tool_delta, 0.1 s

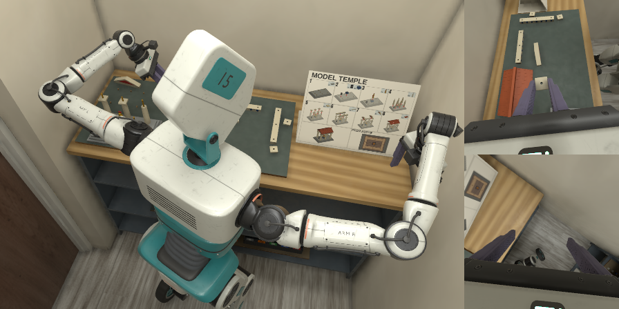R 548 911 606, 9 100 3, 26 0 -97, 128. L -219 970 1075, 56 83 -3, -6 1 -100, 30. Base. Camera 2030, 1 79 61, 100 -2 0

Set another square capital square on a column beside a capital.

R500500500 L455518470495500505488 B500500500
